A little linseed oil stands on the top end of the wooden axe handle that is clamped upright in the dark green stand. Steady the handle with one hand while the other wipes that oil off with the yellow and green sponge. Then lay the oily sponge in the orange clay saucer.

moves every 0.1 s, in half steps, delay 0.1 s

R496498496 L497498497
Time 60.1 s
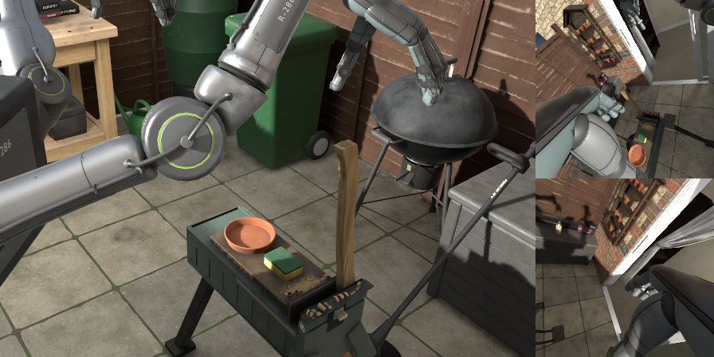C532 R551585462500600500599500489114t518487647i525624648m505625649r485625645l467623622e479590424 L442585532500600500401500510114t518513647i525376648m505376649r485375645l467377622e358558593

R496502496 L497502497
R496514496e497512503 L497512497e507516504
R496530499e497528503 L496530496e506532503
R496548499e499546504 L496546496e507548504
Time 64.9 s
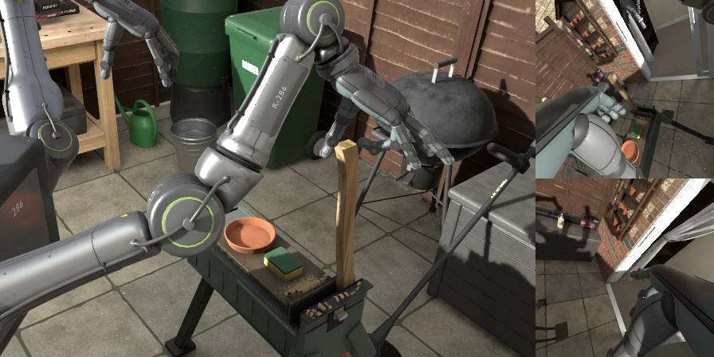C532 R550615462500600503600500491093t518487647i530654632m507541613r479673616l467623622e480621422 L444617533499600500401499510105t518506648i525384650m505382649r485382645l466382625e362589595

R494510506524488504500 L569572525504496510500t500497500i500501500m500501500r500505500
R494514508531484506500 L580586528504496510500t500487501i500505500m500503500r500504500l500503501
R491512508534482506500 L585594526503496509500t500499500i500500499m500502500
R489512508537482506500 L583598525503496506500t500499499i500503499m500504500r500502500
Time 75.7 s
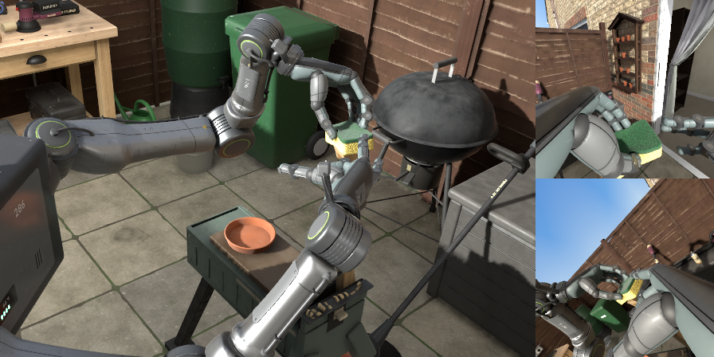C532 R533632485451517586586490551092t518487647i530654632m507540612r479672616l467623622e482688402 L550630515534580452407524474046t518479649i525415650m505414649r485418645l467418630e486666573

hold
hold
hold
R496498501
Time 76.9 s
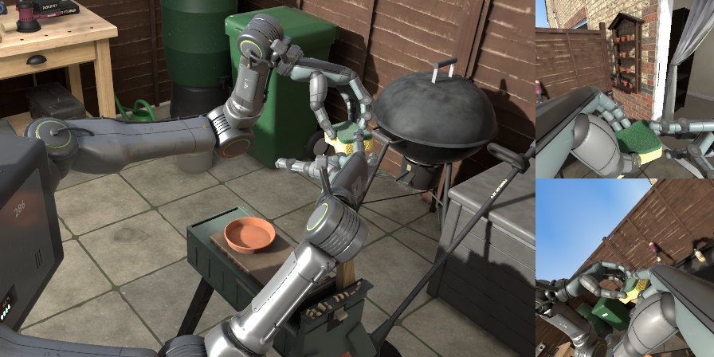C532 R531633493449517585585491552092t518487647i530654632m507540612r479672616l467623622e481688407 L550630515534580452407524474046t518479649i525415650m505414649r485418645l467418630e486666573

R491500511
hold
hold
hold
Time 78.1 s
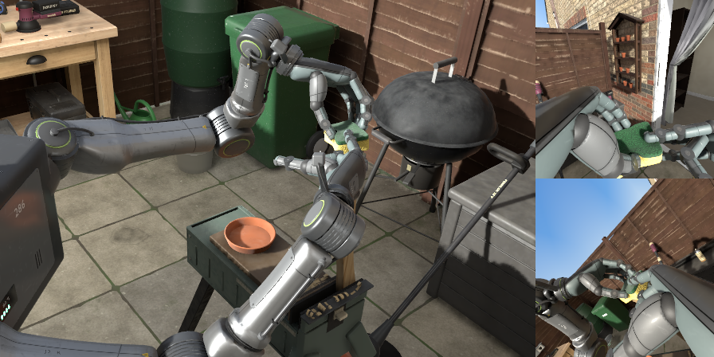C532 R531633494450517585585491552084t518487647i526637643m507540612r482653633l467623622e481688408 L549630515534580452407524474046t517479649i525415650m505415649r485418645l467418630e486666573

Ri499491504r502488507
Rr502488506
Ri499495502r502488506
Ri499493503r502488505
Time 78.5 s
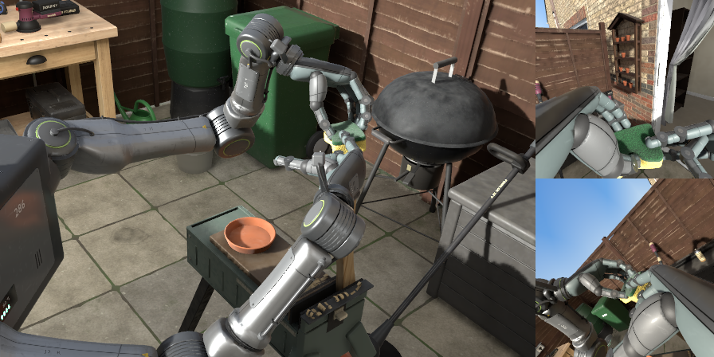C532 R531633494450517585585491552080t518487647i526630646m507540612r483641639l467623622e481688408 L549630515534580452407524474047t517480649i525416650m505415649r485418645l467418630e486666573

Rr502488505
Rr501490504
Rr501491503
R496496499i499500500
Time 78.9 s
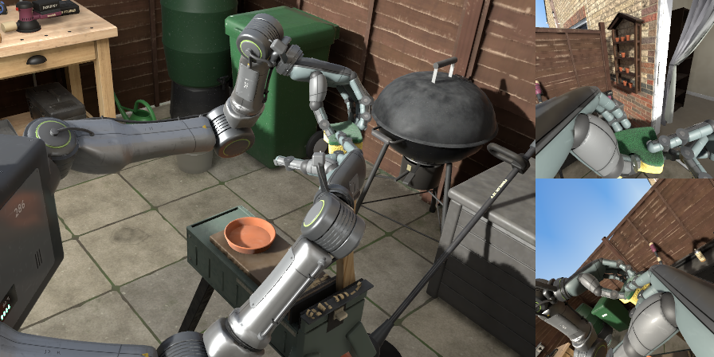C532 R531633494450517585585491552077t518487647i526624649m507540612r483633643l467623622e481688408 L549630515534581451406524474047t516480649i525416649m505415649r485418645l467418630e486666573

R499496499 L499498499
R503496500r502494501
R507496501r502494501
R511494503
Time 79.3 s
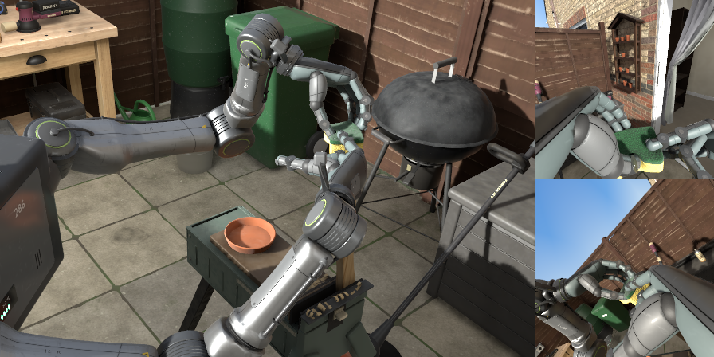C532 R532633495450517585585491552077t518487647i526625648m507540612r483629644l467623622e481687408 L549630515534580451406524474047t516480649i525416649m505415649r485418645l467418630e486666573

R514494503499498499500
R516494502
R514494503
R510496502
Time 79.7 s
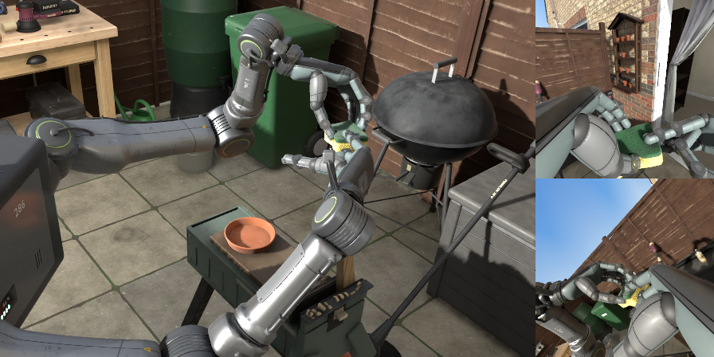C532 R535632495449518584584491553077t518487647i526624649m507540612r484628644l467623622e482683408 L550630515534580452407524474046t517480649i525416650m505415649r485418645l467418630e486666573

R506496500
hold
hold
hold
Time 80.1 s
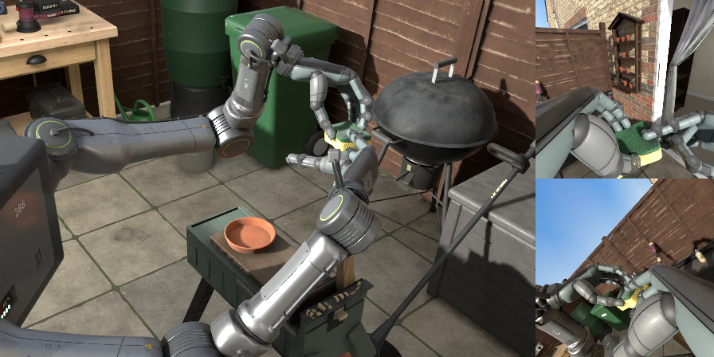C532 R537632496449518584584491553077t518487647i526624649m507540612r484627644l467623622e483682408 L550630515534580452407524474046t517479649i525416650m505415649r485418645l467418630e486666573

hold
Lt500501500i500494501m500495501r500496501l500494501
Lt500513500i500482501m500482501r500481501l500483501
Lt500521500i500473500m500477501r501473500l500473498
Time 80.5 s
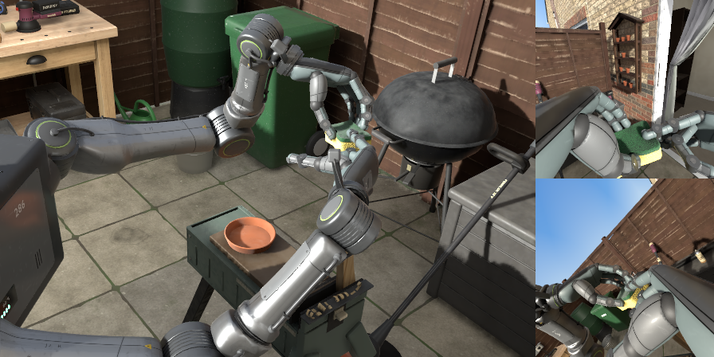C532 R537632496449518584584491553077t518487647i526624649m507540612r484627644l467623622e483682408 L550630515534580452407524474057t517483649i525409651m505408650r484411646l467411631e486666573

Lt501520499i500478499m500482500l500475496
Lm500487499r500484498l500484496
Lt500505499i500496499r500493499
Lt500501500
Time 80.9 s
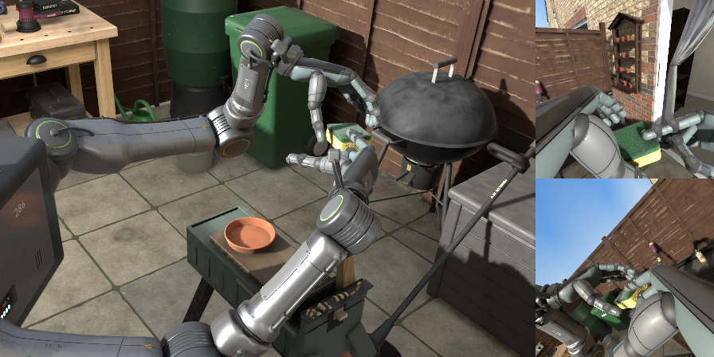C532 R537632496449518584584491553077t518487647i526624649m507540612r484627644l467623622e483682408 L550630515534580452407524474097t518502648i525387650m505387649r485387645l467387627e486667573

hold
Ll500498499
hold
L496496501
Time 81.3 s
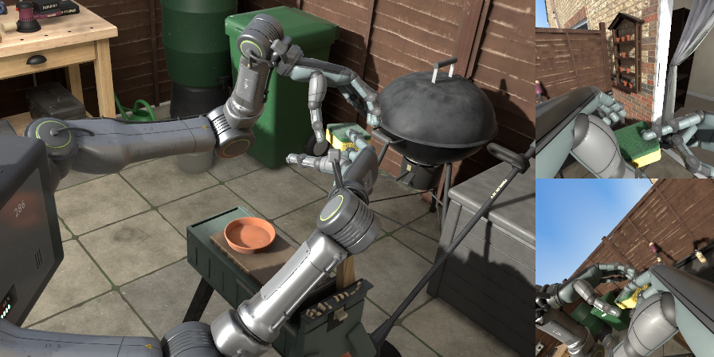C532 R537632496449518584584491553077t518487647i526624649m507540612r484627644l467623622e483682408 L550630515534580452407524474098t518502648i525387649m505386649r485386645l467387627e486667573

L496496507
L496496513
L494496517
L496496513
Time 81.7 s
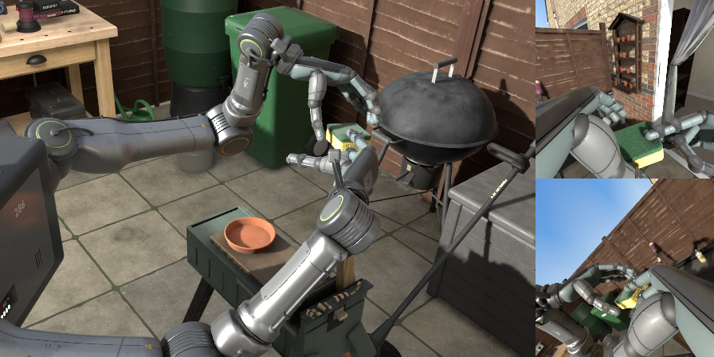C532 R537632496449518584584491553077t518487647i526624649m507540612r484627644l467623622e483682408 L549630517534580452407524474098t518502648i525387649m505386649r485386645l467387627e485666576

hold
hold
L497498497
hold
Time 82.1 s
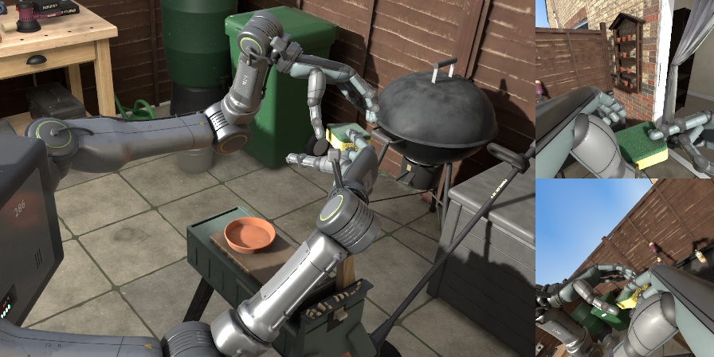C532 R537632496449518584584491553077t518487647i526624649m507540612r484627644l467623622e483682408 L549630518534580452407524474098t518502648i525387649m505386649r485386645l467387627e484666577

hold
hold
L494496506t500497500i500504500m500503500r500503500l500504502
L491496514t500496500i500505500m500505500r500505500l500505502
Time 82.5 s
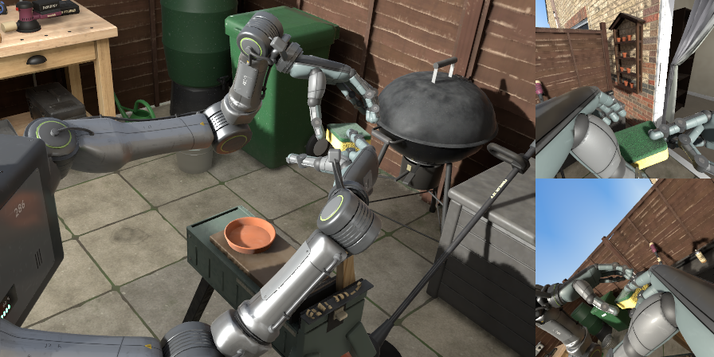C532 R537632496449518584584491553077t518487647i526624649m507540612r484627644l467623622e483682408 L549630519534580452407524474097t518502648i525387649m505387649r485387645l467388628e484666577

L486494534t500496500i500505500
L475494555500496500500t500496500i500505500m500505500r500505500
L455498577499492501500t500496500i500504500m500505500r500504500
L437508587497486503500t500496500
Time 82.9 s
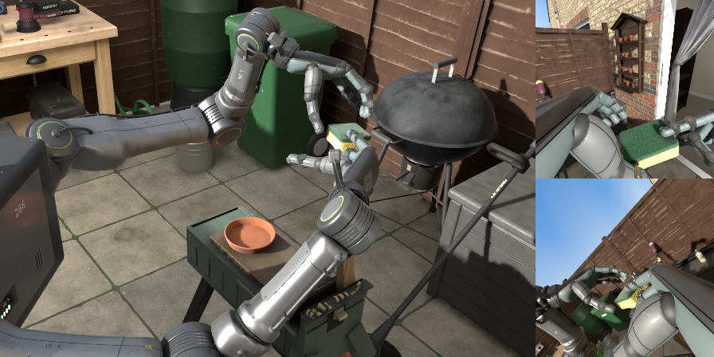C532 R537632496449518584584491553077t518487647i526624649m507540612r484627644l467623622e483682408 L546630527535580452407524472085t518496648i525394649m505393649r485393645l467392629e476663587

L437536576487482504500t500499500m500501500
L454568553480480505500t500494500i500504500m500502500
L491598528469480505500t500499500i500501500m500501500
L524614513463482502500t500496500i500503500m500502500
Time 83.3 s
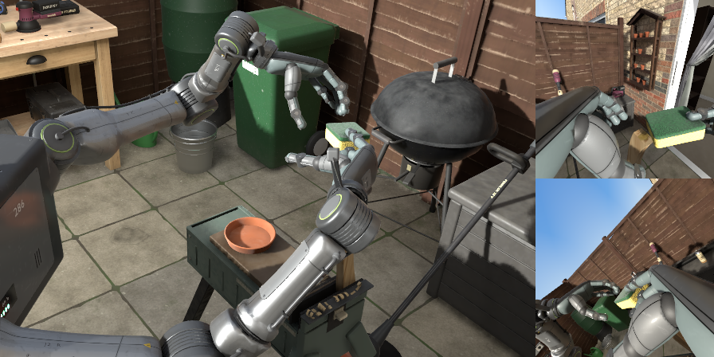C532 R536632496449518584584491553077t518487647i526624649m507540612r484627644l467623622e483682408 L539639538539576448411518459078t518492648i525397649m505396649r485394645l467392629e457663604

L542622509459484498500t500501500i500498500m500499500
L547622510458484494500m500499500
L537618515458484491500
L527614513459484490500
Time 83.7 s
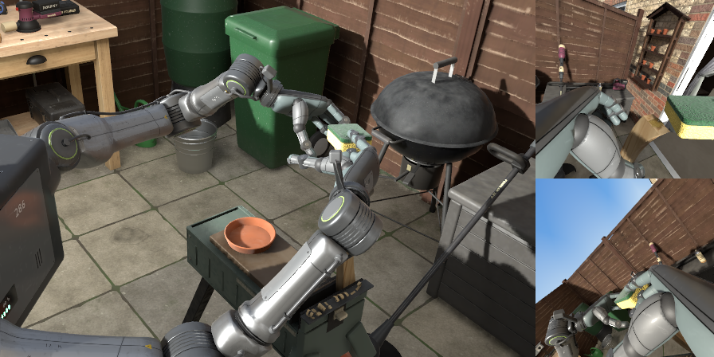C532 R537632496449518584584491553077t518487647i526624649m507540612r484627644l467623622e483682408 L547660539546561435415508448079t518492648i525396649m505395649r485394645l467392629e447679608

L528606497465488490500
L534594478473490490500
L536570465482494493500
L531546464
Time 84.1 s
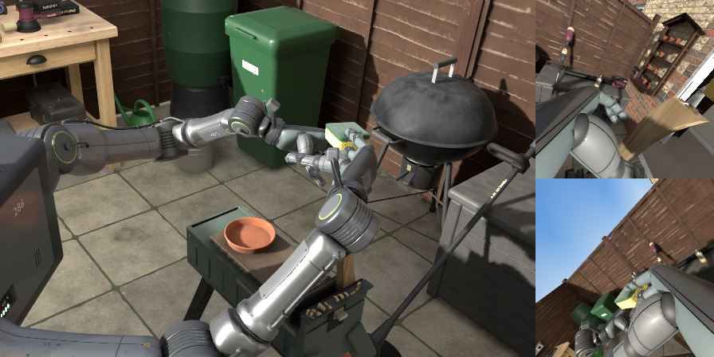C532 R536632496449518584584491553077t518487647i526624649m507540612r484627644l467623622e483682408 L553676537553545428419502442080t518493648i525395649m505395649r485394645l467392629e443699602

L522524471
L512510480
L503504489
hold
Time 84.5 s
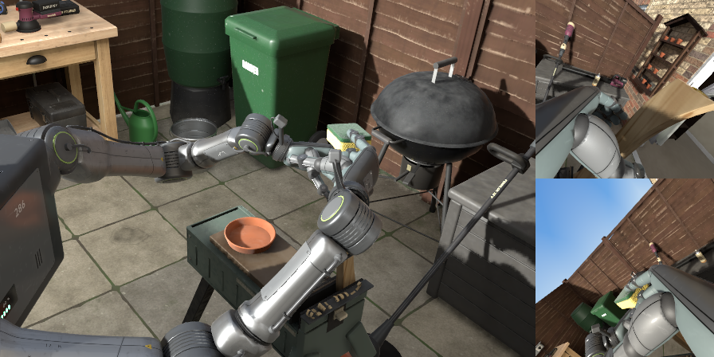C532 R537632496449518584584491553077t518487647i526624649m507540612r484627644l467623622e483682408 L556680534553544428419502441080t518493648i525395649m505395649r485394645l467392629e447706596

hold
hold
hold
hold
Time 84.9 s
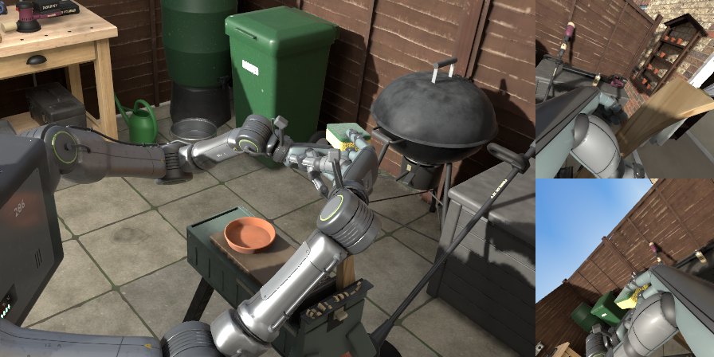C532 R537632496449518584584491553077t518487647i526624649m507540612r484627644l467623622e483682408 L557680533553544428419502441080t518493648i525395649m505395649r485394645l467392629e447706596

hold
L500498494t500498500i500504500m500503500r500503500l500503501
R497498500501500501500 L504500490t500496500i500505500m500505500r500505500l500505501
R501500501 Li500505500m500505500r500505500
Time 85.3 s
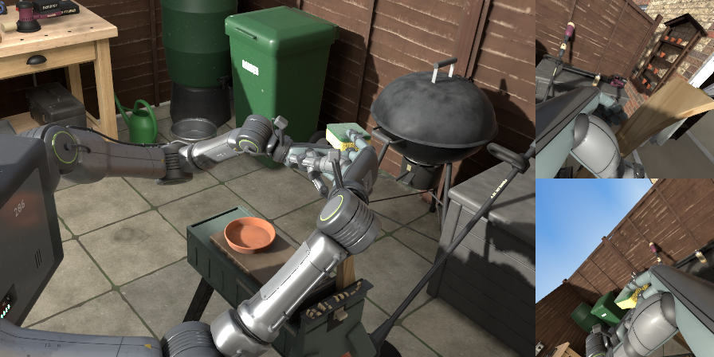C532 R537632496449518584584491553077t518487647i526624649m507540612r484627644l467623622e483682408 L557680533553544428419502441075t518491648i525398649m505398649r485397645l467395630e448707595

R503500503503500503500 L501498493t500496500i500505500m500505500r500505500l500503500
R504502504503500503500 Lt500496500i500505500m500505500r500505500l500503499
R506502509504500504500 L497496497499500499500i500505500m500505500r500505500
R507504510504502504500 Lt500496500i500505500m500505500r500505500l500503500
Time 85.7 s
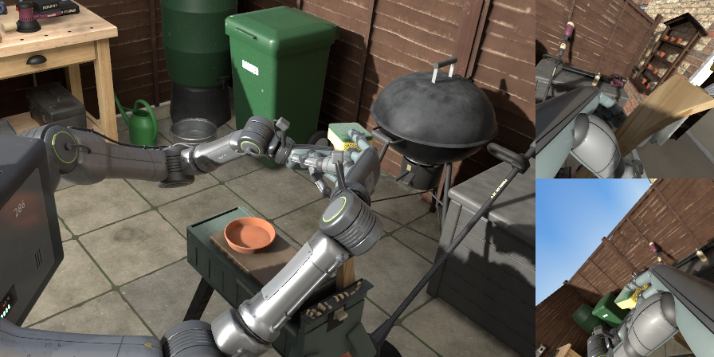C532 R538633497449515584584491553077t518487647i526624649m507540612r484627644l467623622e483682409 L558680532553544428419502441064t518486648i525404649m505404649r485403645l468400630e448707594

R510504513506502506500 Lt500496500i500505500m500505500r500505500l500505500
R511506514507502507500 Lt500496500i500505500m500505500r500505500l500505500
R513508516507502507500 Lt500496500i500505500m500505500r500505500l500504500
R513508516507502507500 Lt500496500i500505500m500505500r500505500l500505500
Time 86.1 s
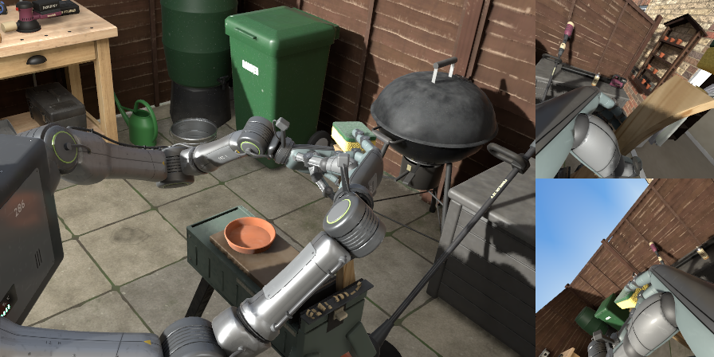C532 R541634500449510585585493552077t518487647i526624649m507540612r484627644l467623622e482682411 L558680532554543428419502441054t518482648i525411649m505410649r485409645l468406630e448708594

R514506514507502507500 Lt500496500i500505500m500505500r500505500l500505500
R511504511506500506500 Lt500495500i500505500m500505500r500505500l500505500
R510502510506500506500 Lt500495500i500505500m500505500r500505500l500505500
R506502509 Lt500495500i500505500m500505500r500505500l500505500
